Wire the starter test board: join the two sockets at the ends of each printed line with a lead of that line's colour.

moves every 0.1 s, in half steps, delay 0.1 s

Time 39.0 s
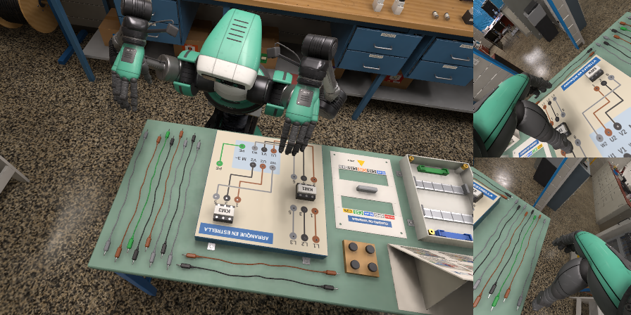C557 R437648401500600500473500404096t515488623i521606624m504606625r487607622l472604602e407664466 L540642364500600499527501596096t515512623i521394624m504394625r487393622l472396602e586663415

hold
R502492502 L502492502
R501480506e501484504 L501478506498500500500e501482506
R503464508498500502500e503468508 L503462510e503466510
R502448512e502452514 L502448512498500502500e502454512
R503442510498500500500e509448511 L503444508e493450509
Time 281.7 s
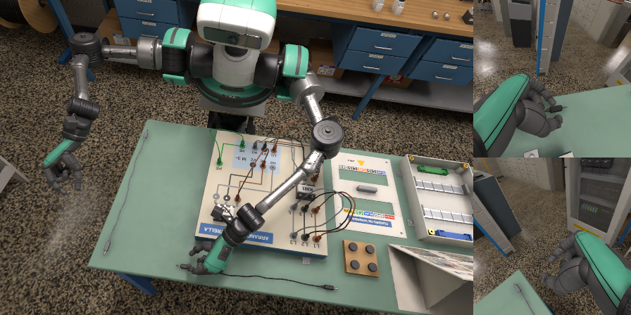C557 R391677336528571436408501460010t515529624i516565625m507544574r490541566l479539559e380657460 L476708297430571511515500599010t515470624i516435625m507457574r490460566l478461559e575661373

hold
hold
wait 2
R500498500
R500498500500500498500
hold
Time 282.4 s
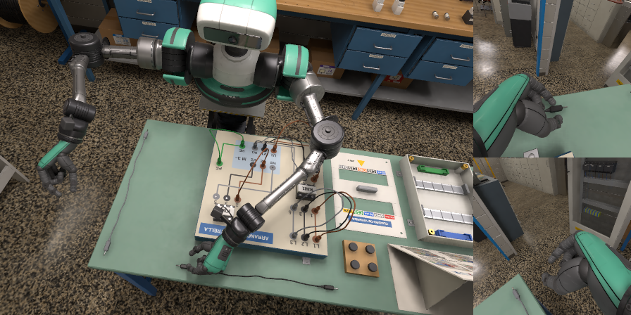C557 R391677336528571435408500460010t515529624i516565625m507544574r490541566l479539559e380657460 L476709297430571511515500599010t515470624i516435625m507457574r490460566l478461559e575661373

hold
L491508489500502500500
L483518480500506500500
L482526481
L490524487
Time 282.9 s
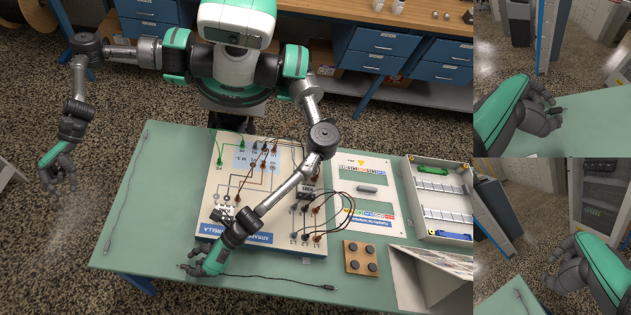C557 R391677336528571435408500460010t515529624i516565625m507544574r490541566l479539559e380657460 L473711294431571513518500598010t515470624i516435625m507457574r490460566l478461559e570666372

L497520494500500502500
L498516498
L500510500500500500500
hold
hold
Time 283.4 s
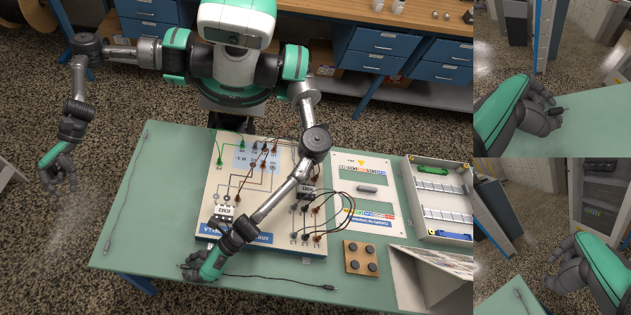C557 R391677336528571435408500460010t515529624i516565625m507544574r490541566l479539559e380657460 L472715293430571513518500598010t515470624i516435625m507457574r490460566l478461559e568669372

Lt500499500
Lt500493499i500506499m500500498r500499498l501499499
Lt500493498m500500497r500500497l501499497
Lm500500497
Lt500495499i501505499m500500497r500500497l501500497
Lt500497500i501504499m500500497r500500497
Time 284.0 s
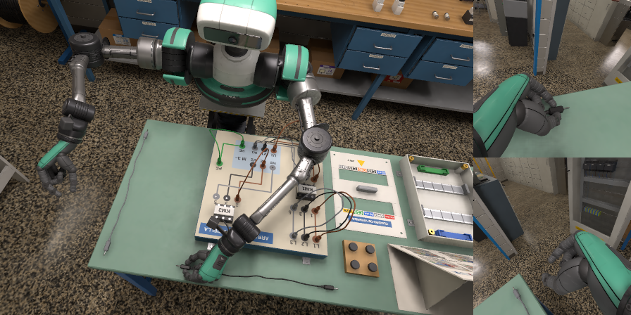C557 R391677336528571435408500460010t515529624i516565625m507544574r490541566l479539559e380657460 L472715293430571513518500598001t516465623i516440624m507457571r490460563l479460557e568669372

Lm500500497l500500498
Lt500495499i500504499m500500497r500500497l500500498
L500496502i500505499m500500497l500500498
L491480505503498504500t501494499m500500497r500499497l500499498
L481458506511496512500t501494498i501506498m500500497l500499498
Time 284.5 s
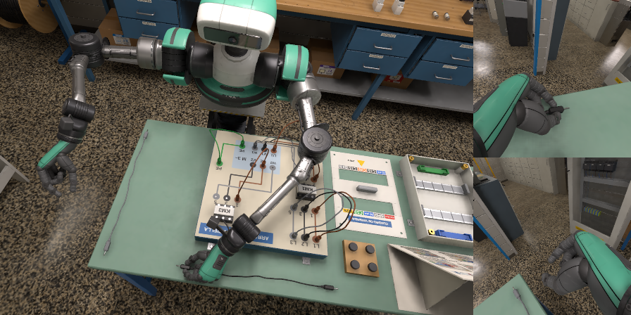C557 R391677336528571435408500460010t515529624i516565625m507544574r490541566l479539559e380657460 L472715293430571513518500598000t515464623i516441624m507456566r490460559l479460553e568668372

R500498502 L469434508523492523500t501493498i501507498r500499498
L460418511532488533500t501492498i501508498m500499498r500499498l500499499
L456410510532486535500l500499499
L452406510526484532500r500499499
L449404507513484524500t501491497i502509497r500498499
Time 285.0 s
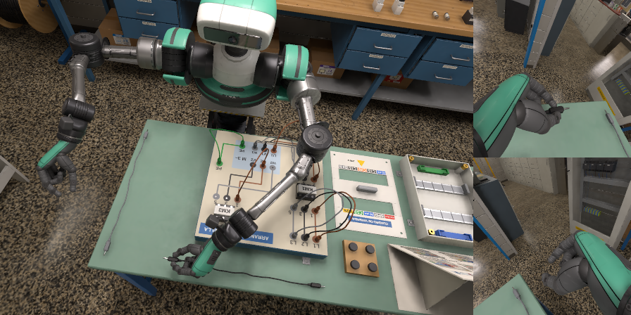C557 R391677336528571435408500460010t515529624i516565625m507544574r490541566l479539559e380657460 L463696296415549519511481598000t515463624i516441625m507456563r490458556l478458551e565664372

L447402507500486514500i502510497e478436501
L447402505493486509500t501490497
L447402503491484509500i501511496
L447404503491482509500
L445402505490482511500
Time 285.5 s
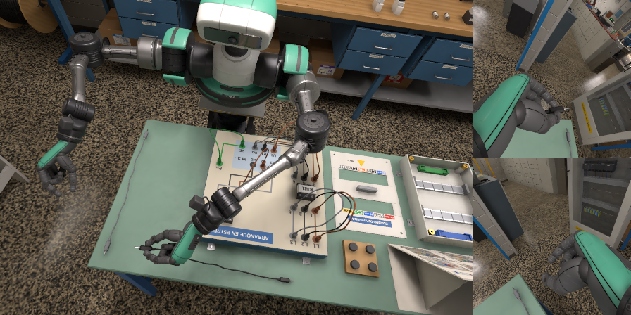C557 R391677336528571435408500460010t515529624i516565625m507544574r490541566l479539559e380657460 L449671297408538507501483599000t515463624i516441625m507455563r490457556l478458551e557647373

L445402505490482511500t502489496
L445404507490482511500
L442404510490480511500i502511496
L440406514490480511500t501488496i502512496e435466530
L439408522490480513500e443488523
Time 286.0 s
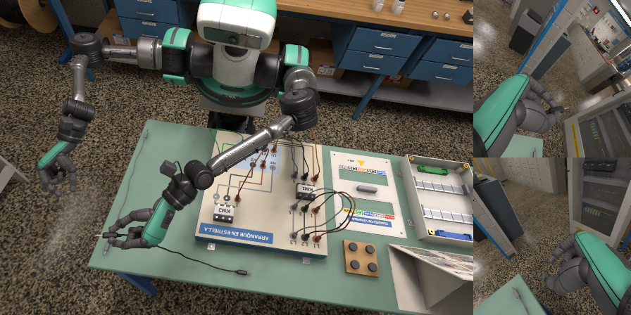C557 R391677336528571435408500460010t515529624i516565625m507544574r490541566l479539559e380657460 L434646299405529490487491599000t516463624i516441625m507455563r490457556l478458551e542632380

L439412530490480513500e445500519
L441422547490480513500e451500518
L447438566491482509500e464502513
L463470584492498497500e500498500
L479500596492516481500e532492490
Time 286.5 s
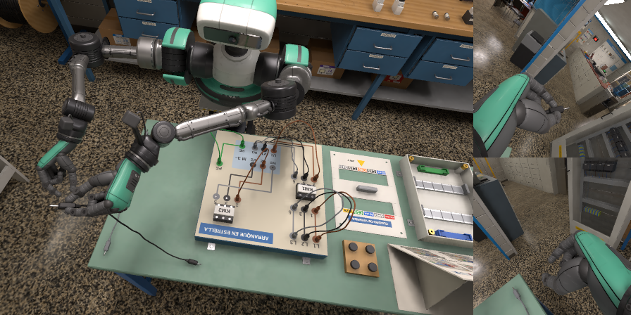C557 R391677336528571435408500460010t515529624i516565625m507544574r490541566l479539559e380657460 L420627311406520473472497596000t515463623i516441625m507455563r490457556l478458551e533632384

L499524595494530469500e553490483
L510542594497534463500e561500482
L516552591497536463500
L516560591495538463500
L519562587495538461500
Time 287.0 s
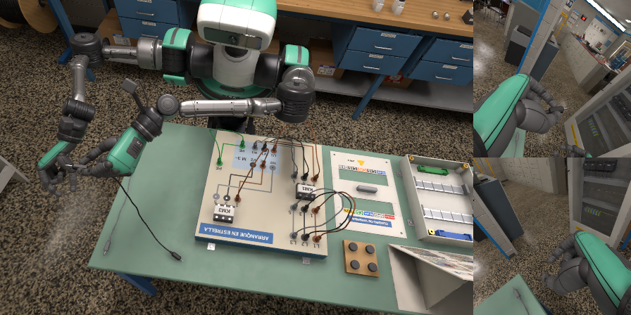C557 R391677336528571435408500460010t515529624i516565625m507544574r490541566l479539559e380657460 L421636335410544494497506600000t515463623i516441625m507455563r490457556l478458551e546631380

L521564586497538463500
L521566584496540467500
L521568584497544473500
L521570582498550482500
L524570580501554490500
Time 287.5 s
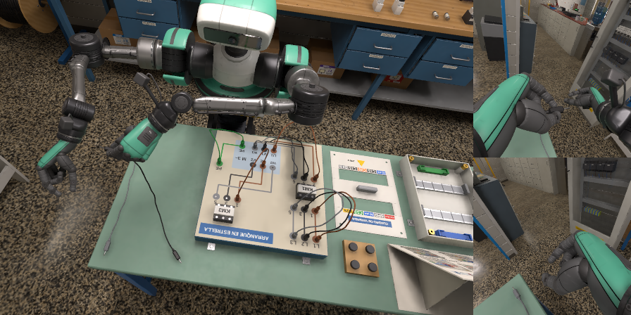C557 R391677336528571435408500460010t515529624i516565625m507544574r490541566l479539559e380657460 L427653357428566519532507594000t515463623i516441625m507455563r490457556l478458551e555633378

L524570580501556496500
L523570582503558496500
L521570582503556496500
L519570581503554496500
L521570582500550498500e501568490
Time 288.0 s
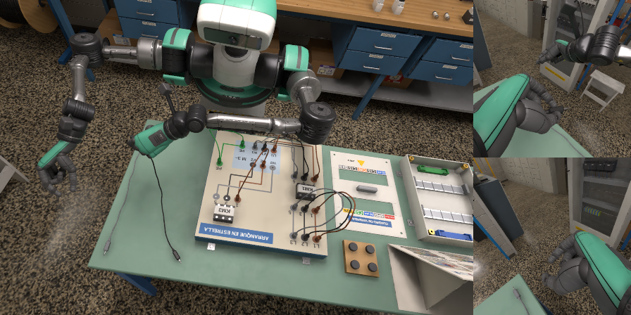C557 R391677336528571435408500460010t515529624i516565625m507544574r490541566l479539559e380657460 L433671379448570549572505569000t515463623i516441625m507455563r490457556l478458551e561649373

L521572582500548498500
L521570582502546498500
L521572582503544496500
L522570580501542496500
L522568580500538498500
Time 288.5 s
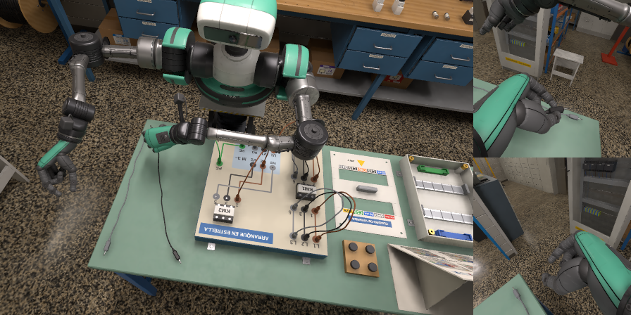C557 R391677336528571435408500460010t515529624i516565625m507544574r490541566l479539559e380657460 L440689399474571566594502535000t515463623i516441625m507455563r490457556l478458551e560666372

L520560573500532498500
L518550561500524498500
L514540546500518498500e492520503
L509532536500514498500
L506518519
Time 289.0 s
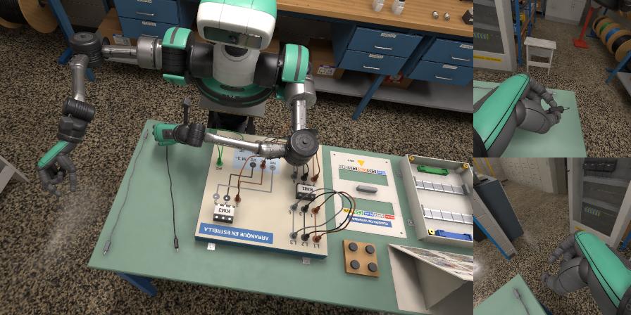C557 R391677336528571435408500460010t515529624i516565625m507544574r490541566l479539559e380657460 L445703415491571570599500513000t515463623i516441625m507455563r490457556l478458551e557675373

hold
hold
L500498500
hold
hold
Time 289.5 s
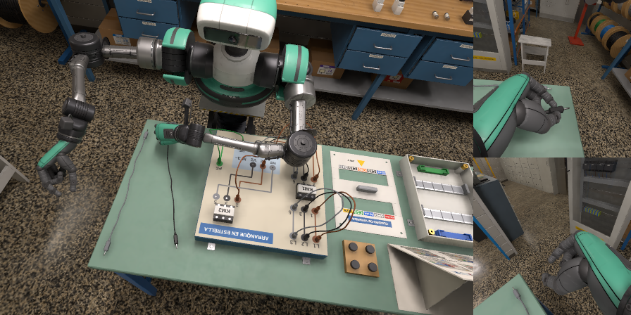C557 R391677336528571435408500460010t515529624i516565625m507544574r490541566l479539559e380657460 L446705417493571570599500511000t515463623i516441625m507455563r490457556l478458551e557675373

R523492495500502500500
R548484490500504500500
R579478482502506502500
R602478477502508502500e515464431
R623486472504512501500e524454412
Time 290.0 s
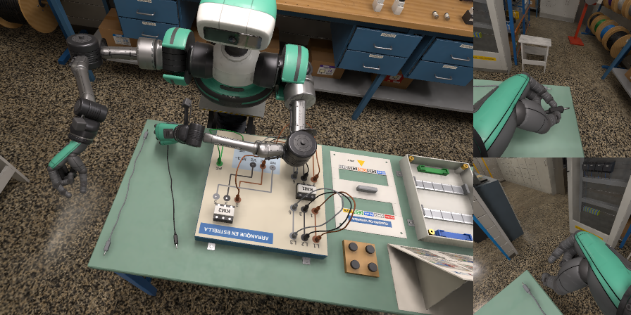C557 R405674333525571434407500464010t515529624i516565625m507544574r490541566l479539559e381653451 L446705417493571570599500511000t515463623i516441625m507455563r490457556l478458551e557675373

R631496469504514501500e536450398
R635512470504516503500e552454386
R633522469504516503500
R631538471504516501500
R629548471504516501500
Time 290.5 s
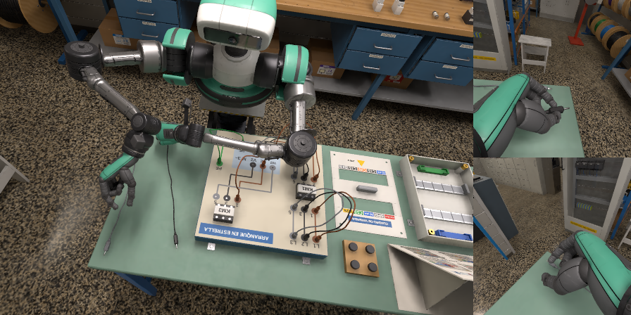C557 R438678324516573434403500477010t515529624i516565625m507544574r490541566l479539559e394642422 L446705417493571570599500511000t515463623i516441625m507455563r490457556l478458551e557675373

R623562472504516501500
R612574475504514501500
R591584480502512500500
R569586485502510502500
R543578492
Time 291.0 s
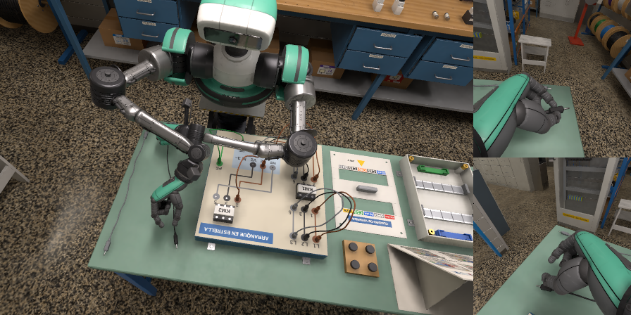C557 R463697318507575435401500489010t515529624i516565625m507544574r490541566l479539559e417647400 L446705417493571570599500511000t515463623i516441625m507455563r490457556l478458551e557675373

R525566495500502500500
R508552499
R504540501
R500520500
hold
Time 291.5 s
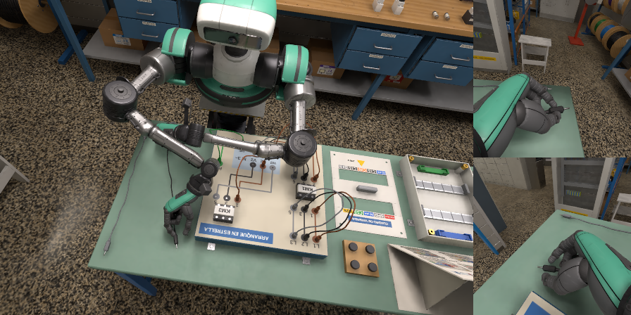C557 R467710318506575435400500490010t515529624i516565625m507544574r490541566l479539559e421653397 L446705417493571570599500511000t515463623i516441625m507455563r490457556l478458551e557675373

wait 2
R500500500
R498502500500502500500
R490512497494504499500
R480520495488506498500
R480526495490504499500
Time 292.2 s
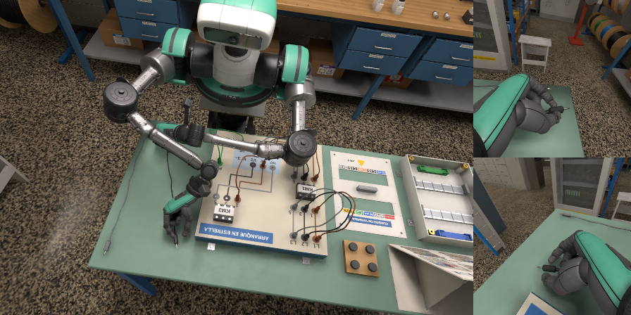C557 R465712317505573432400500493010t515529624i516565625m507544574r490541566l479539559e420655397 L446705417493571570599500511000t515463623i516441625m507455563r490457556l478458551e557675373

R488524496494502499500 Lt502489496
R496522499
R500516500
Re504496499
R500502500i499499500
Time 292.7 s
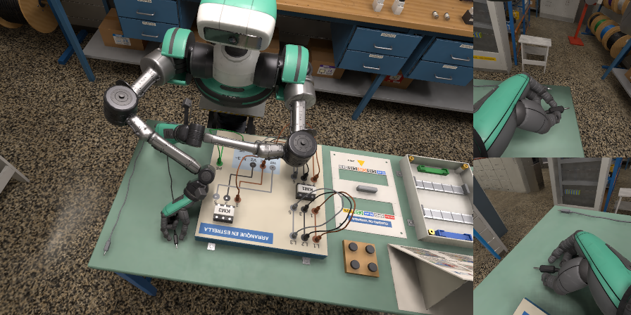C557 R463716316505571430400500493010t516529624i516565625m507544574r490541566l479539559e420657397 L446705417493571570599500511000t516463623i516441625m507455563r490457556l478458551e557675373

Rt499501500
Rt500508498i501492498m500500499r500500499l500500499
Rt500515495i502485495m500500497r500500497l500500497
Rt501515495i503485495
Rt500508498i501494498m500500497r500500497
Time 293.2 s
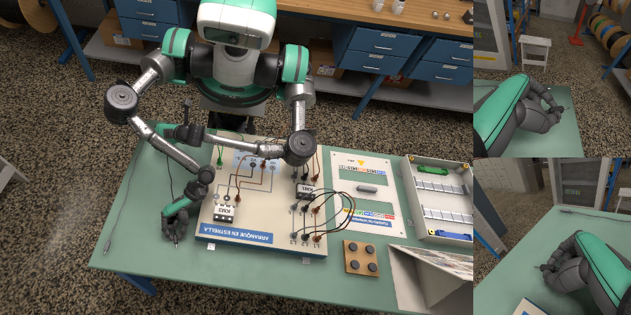C557 R463717316505571430400500493000t516536622i516558624m507544572r490541563l479540557e421656397 L446705417493571570599500511000t516463623i516441625m507455563r490457556l478458551e557675373

Rt499502500i500499500m500500497r500500497l501501498
Rt499500500i499500500m500500497l501501498
Ri500499500m500500497r500500497l501501498
Rt500501500i500497499m500500497r500501497l500500498
Rt500502500m500500497
Rl500500499
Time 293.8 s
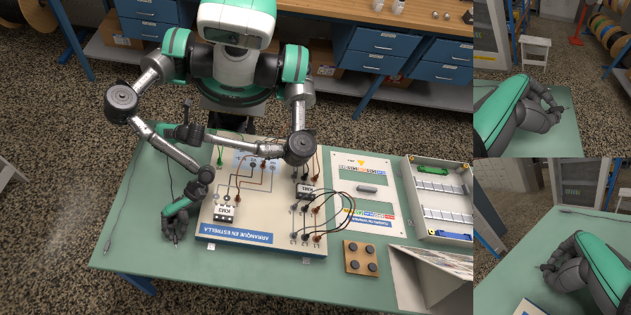C557 R463716316505571430400500493002t516535623i516559624m507544567r490541559l479540554e421656397 L446705417493571570599500511000t516463623i516441625m507455563r490457556l478458551e557675373

hold
R500498500 L500496500
R500480502 L502480500
R499458504500502500500 L506458499
R497438510503506496500i500498500 L515430494497502494500
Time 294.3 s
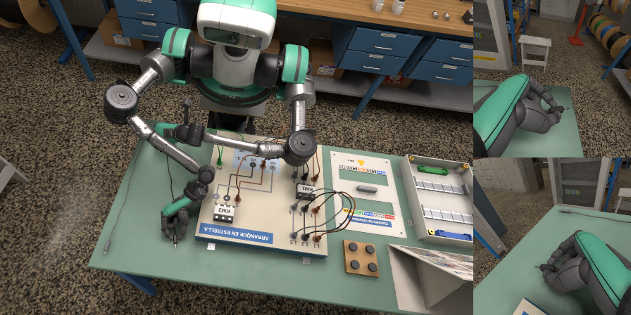C557 R463714316505571430400500494002t516535623i516559624m507544565r490542558l479541553e420655397 L446702417492571570599500511000t516463623i516441625m507455563r490457556l478458551e558673373

R496432516510514489500 L527408492494502485500
R493434525517524478500t500503499 L542394487490502472500e503402494
R490440531524532471500t500504499i501496499 L555388483485502462500e500386502
R487450539527538467500t500505499i501494499r500501499l500501499 L563388478480500453500e496378512
R486456543529540466500t500507498i501493498m500501499e495470509 L570392477475496448500
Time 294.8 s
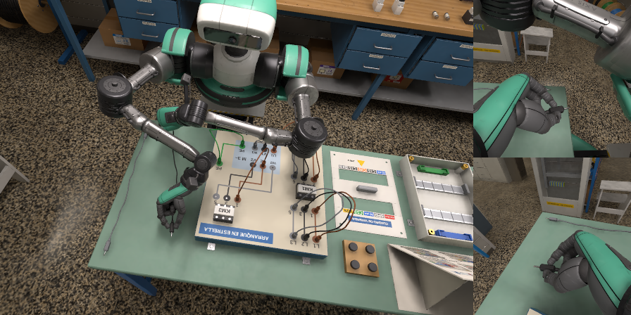C557 R461699322505579439402516513001t516535623i516559625m507544565r490542558l479541553e417649399 L456678413509577564597480511000t516463623i516441625m507455563r490457556l478458551e559649373

R490466545531540464500t501508498i501492497m500501498r500501498l500501499e498452512 L574404476471492448500
R496466542531540462500t501509497i501491496l500500499e500442516 L574410476468488449500
R507470539531542462500t501511496i501490496e507450511 L574420474468486453500
R514470534529542464500e511460508 L577424470466482455500e501446526
R522474531531540464500i502490497e514474502 L579436466461480457500e512426546
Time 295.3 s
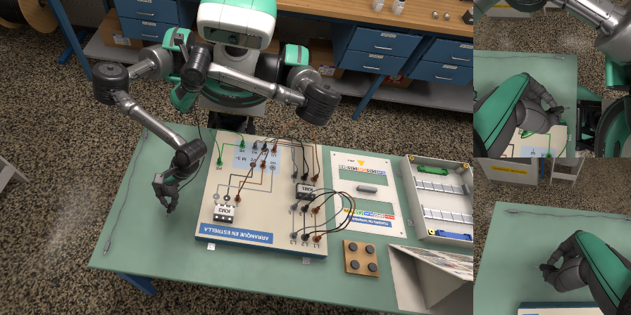C557 R460690334513589457423537552001t516536623i516558624m507545563r490543556l478541551e418637402 L476655406536582545580448531000t516463623i516441625m507455563r490457556l478458551e559625381

R527478528531540464500 L582446462459478458500e525406566
R531476524529540464500 L584454459459476462500e537410570
R533480525529542464500 L588466457458474466500e538444551
R536482521531540464500 L591486452454474470500
R538486517531540464500t501509498 L590506447451474471500
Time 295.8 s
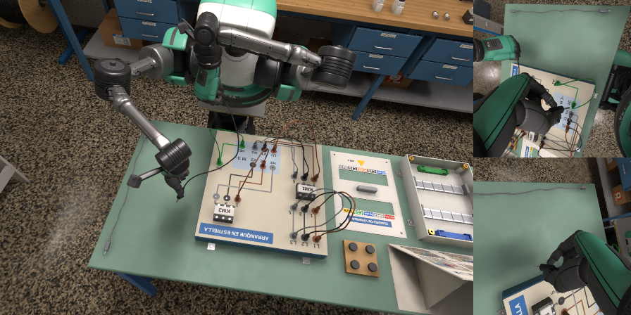C557 R469685341530591473461538584000t516536623i517558625m507545563r490543556l478541551e419639401 L498644395554580526551444565000t516463623i516441625m507455563r490457556l478458551e568608394

R542488516529540464500t501510497i501489496 L574540447451474475500
R542490516529540464500 L555574453451474477500
R546494516529540464500t501512496 L529606464450474479500e487494504
R549502515529540464500i502489496 L512624473450474483500e456492500
R552512515529538464500 L509630481451478485500
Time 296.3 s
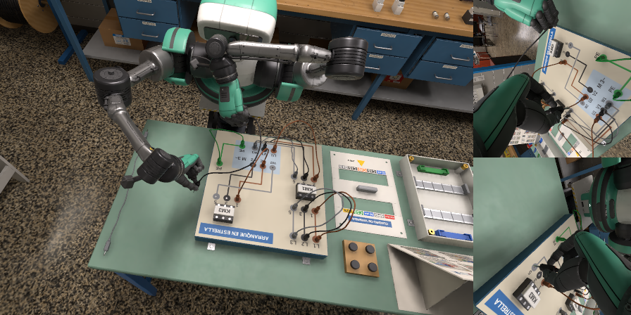C557 R481682346551584481503520598000t516536623i516558624m507545563r490543556l478541551e417646400 L512660383565576506523472593000t516463623i516441625m507455563r490457556l478458551e569607396

R553520511527538465500 L520626487455482490500
R554532507522532471500 L530610490467488494500
R552538503517524478500 L535590493476492497500
R546542500510514487500 L533570494488496498500e481512489
R541544497 L529552498e493510491
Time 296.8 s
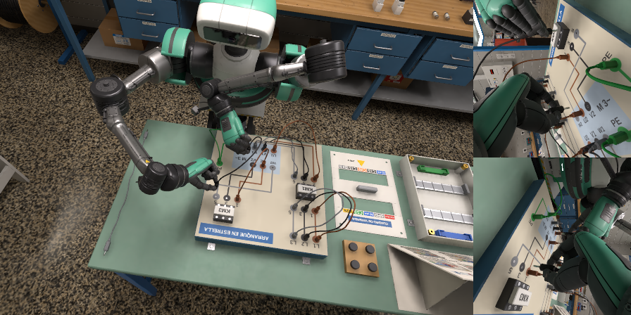C557 R495689347565573481532496595000t516536623i516558624m507545563r490543556l478541551e413656401 L518688379570571493510501600000t516463623i516441625m507455563r490457556l478458551e559610393

R531538496t501507498i501493498 L522538499
R523530497t500503499i500496499 L518528498
R512518498m499500501r500500501 L512516500
Rl501500501 Li502513495
R500500500t501504499
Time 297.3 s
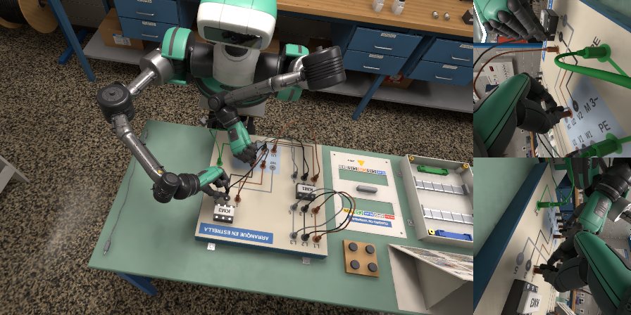C557 R501696346566573481533495594001t516535624i516559625m506545564r490542556l478541551e416659399 L523696378570571492510501600000t516463623i516441625m507455563r490457556l478458551e559611391

hold
hold
L500500500
hold
hold
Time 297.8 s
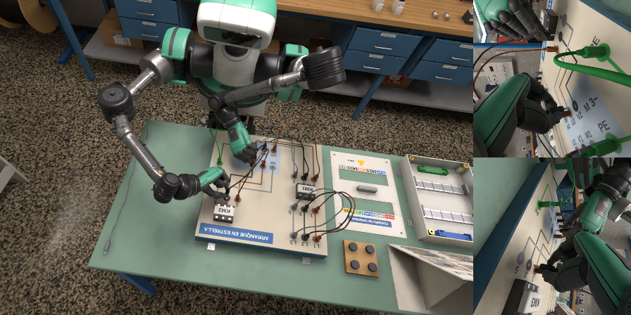C557 R501696346566573481533495594001t517535624i516559625m506545564r490543557l479541552e416659399 L523696378570571492510501600000t516463624i516442625m507455563r490457556l478458551e559611391

hold
R500508502495500489500 L500508500
R499516504490500483500 L500516500
R498518502492500485500 L498516500
R498510500 L498510500
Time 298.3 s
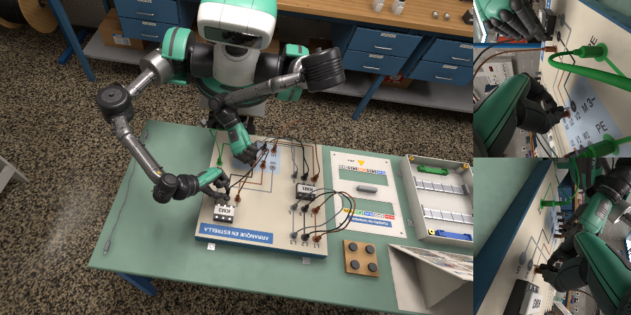C557 R501698347571567478533496594001t517535624i516559625m506545564r490543557l479541552e413663401 L523698378570571492510501600000t516463624i516442625m507455563r490457556l478458551e558612390

R500508500 L500508500
R502508502 L502508500
hold
hold
hold
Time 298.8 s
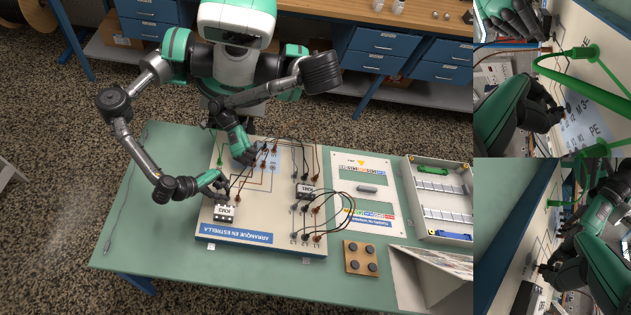C557 R501700347572565477533497594001t516535624i516559625m506545564r490543557l479541552e413663401 L523700378570571492510501600000t516463624i516442625m507455563r490457556l478458551e557613390

hold
R500504500 L500504500
R498508498 L500508502
R498512498 L500510502
R500512498t500505499m500500501r500500501 L500512502
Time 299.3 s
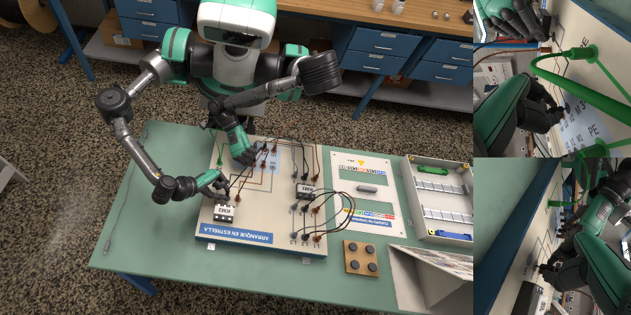C557 R501701346572565477533497594001t516535624i516559625m506545564r490543557l479541552e413664401 L522700379570571492510501600000t516463623i516442625m507455563r490457556l478458551e556614389

R500510498t500507498i501493498r499500500
Rt501505499i501495499
R502502500t501506499i501493498m500500499
Rt501507498i501491497r500500499l500500499
Rt502509497i502490496
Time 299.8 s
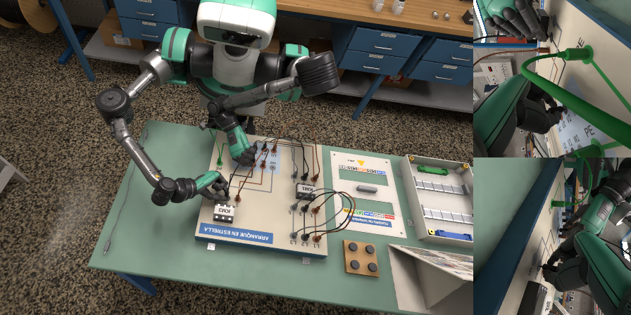C557 R501702346572565477533496594001t515536624i516559625m506545564r490542557l478541552e413664401 L522701379570571492510501600000t515463623i516442624m507455563r490457556l478458551e556614389

Rt502510497i502489496r500501499
Rt502512496i502488496m500500499
hold
hold
hold
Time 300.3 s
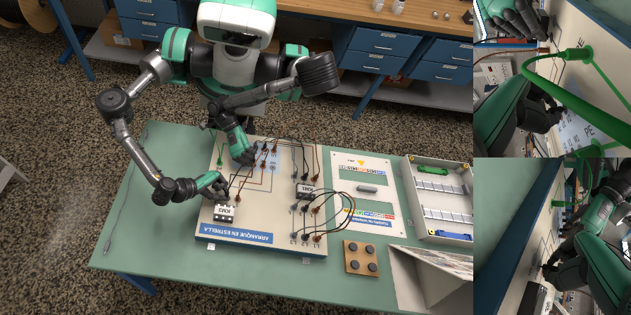C557 R501702346572565477533496594000t515536624i516558625m506545563r490543556l478541551e414664401 L522701379570571492510501600000t515463623i516442624m507455563r490457556l478458551e556614389

hold
R500504500
R500508498t502509497i501491497r500500499
R500510498
Rt503510497i502490496
Rt503511497i502488496
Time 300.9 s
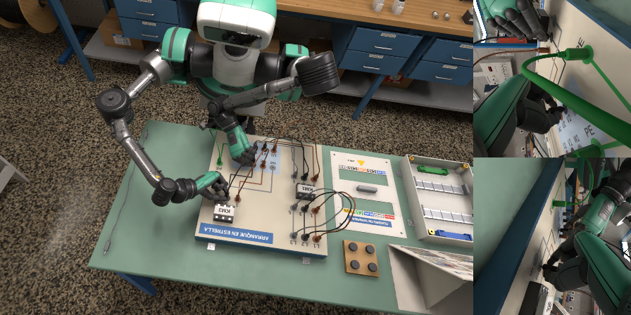C557 R501703346572565477533497594000t515536624i516558625m506545563r490543556l478541551e414665401 L522701379570571492510501600000t515463623i516442625m507455563r490457556l478458551e556614389

hold
Rt503512496
Rt502507498i501492498 Lt501492498i501508498
R502500500t500502499i500498499 L502500498t500498500i500502500
R502498500t500499500i500501500 L502498498t500501500i500499500
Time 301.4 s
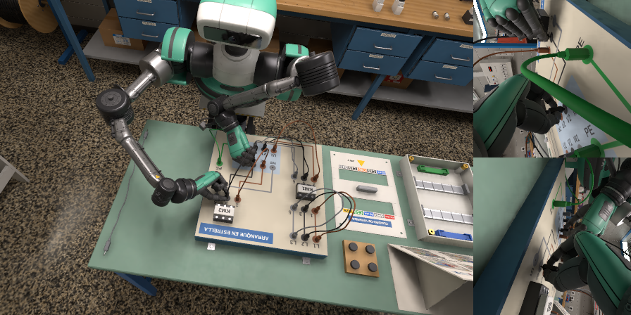C557 R501703346572565477533497594000t515536624i516559625m506545563r490543556l478541551e414665401 L522701379570571492510501600000t515463624i516441625m507455563r490457556l478458551e556614389

R502496500t500498500 L502496498t500502500
R502492500500500502500t500498500i500502500 L502492500i500498499
R502478500499498506500t500498500i500502500 L504484501t500501500
R504468501499496508500 L504476501
R506466501499494510500t500498500m500499503r500498502l500499502 L506474501500500498500
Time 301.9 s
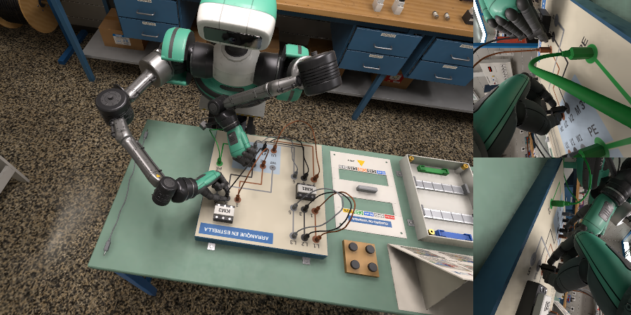C557 R501700346571567478532498595005t515533624i516561625m506545563r490543556l478541551e414662400 L523699378570571492510501600004t515466624i516439624m507455563r490457556l478458551e558613390

R506474499499496510500t500497500i499502500m500500504r500499504l501497503 L506478501502502498500t500503500i500500501m500501503r500501502l500501501
R502486498m500498506r500497505l501498505 L504488501t500504500i500499501m500500504r500502506l501502505
Rm500500507r500499506 Li499499501m500501504r500501504l500501504
Rm500500505r500500504 Li499499500m499500507r500503504l500501503
Rm500501504r500500504l500500502 Lr500502504l500500502
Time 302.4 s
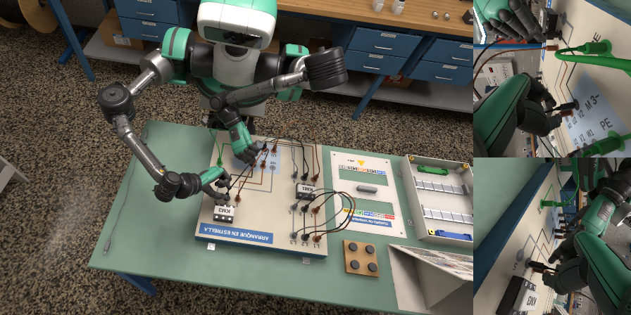C557 R501696346567571479530500595008t515530624i515564625m506543570r490540562l479539556e416659399 L524695378570571492511500599008t515469624i515437625m507456567r490458560l478460555e560611391

Rt500503500i500497500m500500504r500500503l500500503 Lt500497500i500504500m499500506r500501505l501501505
Ri500496500m500500503 L498498500m500500503
R502500500i500496500 Lt500496500i501505500
Rt500503500i500495500 Li501505500
Ri500495500 L500500500t500497501i501505500
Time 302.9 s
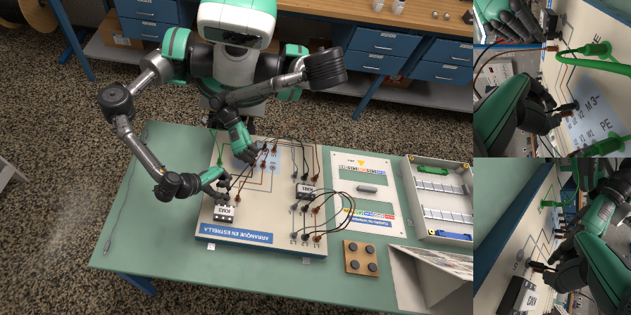C557 R502696346568571479530500595004t515533624i516560625m506543574r490540566l478539559e416659399 L523695378570571492511500599002t515466624i516441625m506457574r490460566l479461560e560611391

R500500500t500503501i500495500 Li500505500
Rt500503501i501495500 L500500500t500496500i500505500
Rt500504500i501495500 Lt500494500i500505500
R500502500t500505500i500497500 L500502500t500497499i500503499
R500506500t501507498i501493498 L500504502t501490497i502511496m500500499r500500499l500500499
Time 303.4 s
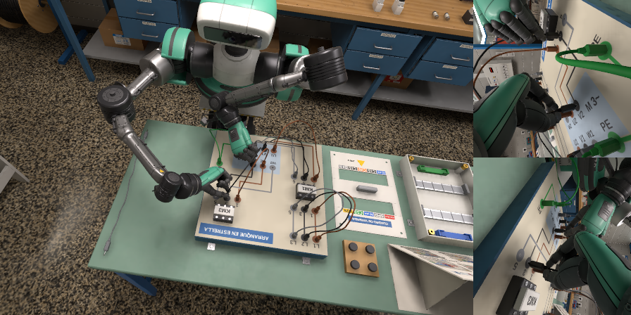C557 R502696346568571479530500595000t515536625i516554626m506543574r490540566l478539559e416659399 L523695378570571492511500599000t515463625i516446626m506457574r490460566l479461560e560611391

R500510500t502516495i503484494m500500497r500500498l501500498 L502508502t502482494i503519493m500500497r500500497l500500497
R500512500t503523491i505476490r500500497 L502512502t503477491i505524490l501500497
R498514498t503524490i504476489m500500497l501501497 L502514502t503477491i502525489m500500497r500500497
Ri504476489m500500497r500500497 Li500523489m500500497r500500497l501499497
R498510498500498502500m500500497r500500497l501501498 Lt506477491m500500497
